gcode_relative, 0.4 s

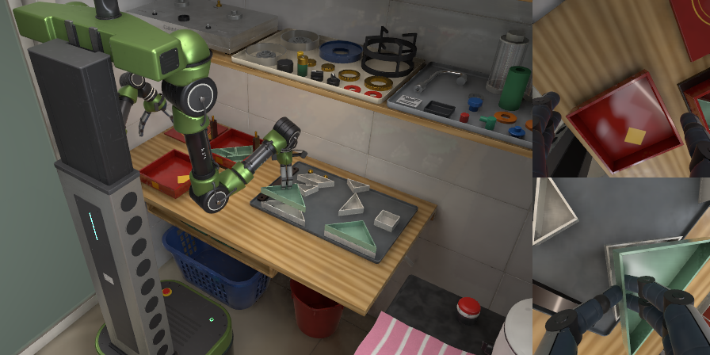R 423 -324 97, -21 -20 -96, -69 -67 29, 0, tips 0 -6 144, 12 8 146, -12 7 147. L 361 255 177, 0 0 -100, 81 -58 0, 126, tips 0 75 145, 12 -74 147, -12 -74 147. Base. Camera -796 -1097 1183, 66 47 -59, 57 -82 -1

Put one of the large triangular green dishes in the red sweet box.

T1 G91 G1 X-28.5 Y58.1 Z10.2 A-0.5 B-1.3 C24.8 S0.0
T2 G91 G1 X0.1 Y-0.3 Z0.0
